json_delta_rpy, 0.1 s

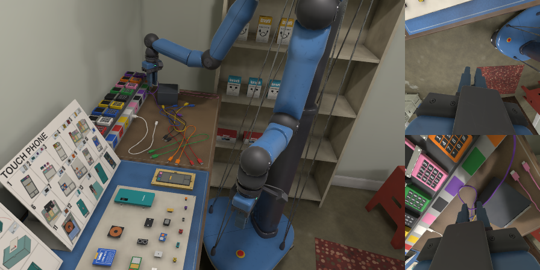R 442 -504 111, 0 -1 -100, -86 -50 0, 21. L 324 468 112, 0 0 -100, -72 -70 0, 13. Base. Camera 649 984 792, -27 -79 -55, -96 28 8

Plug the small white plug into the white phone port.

{"right": {"position": {"x": 1.2, "y": 27.9, "z": -0.7}, "rotation": {"roll": 0.2, "pitch": -0.1, "yaw": -6.9}}}
